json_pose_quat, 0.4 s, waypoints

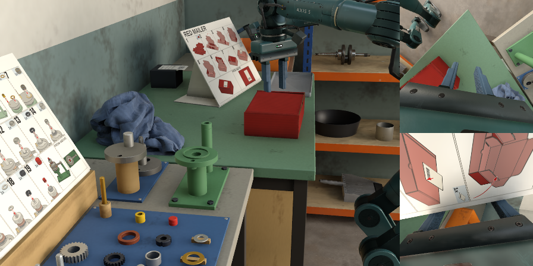R 698 -572 142, 80 -32 -50, 49 -13 86, 95. L 484 284 195, -5 -2 -100, 79 61 -5, 36. Base. Camera 397 1533 523, 21 -91 -34, -98 -22 -3
{"right": {"position": [0.698, -0.572, 0.142], "rotation": [0.422, 0.702, 0.507, 0.269], "gripper": 0.095}, "left": {"position": [0.484, 0.284, 0.195], "rotation": [0.016, -0.441, -0.897, 0.021], "gripper": 0.036}, "base": [0.000, 0.000, 0.000]}

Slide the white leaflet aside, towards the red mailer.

{"right": {"position": [0.715, -0.511, 0.142], "rotation": [0.422, 0.703, 0.506, 0.268]}, "left": {"position": [0.485, 0.284, 0.195]}}
